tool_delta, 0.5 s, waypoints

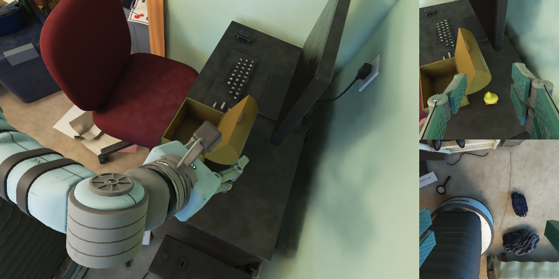R -268 532 -257, 0 100 0, -39 0 -92, 120. L 68 382 176, 54 62 57, 73 0 -69, 52. Camera 1411, 11 87 47, 99 -13 0

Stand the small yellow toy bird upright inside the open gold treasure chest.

R501500555 L458501534
